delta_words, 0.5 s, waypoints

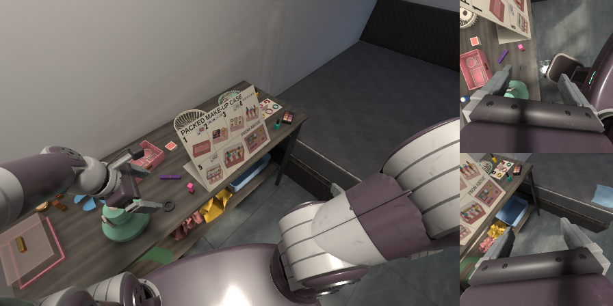R 357 530 280, 11 64 76, 99 0 -14, 94. L -212 480 256, 32 89 31, 46 13 -88, 94. Base. Head -12 51. Camera 792, 0 78 62, 100 0 0

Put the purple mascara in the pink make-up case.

R right 1 down 1 away 1 L right 1 away 1 tipaway 0 B560462385
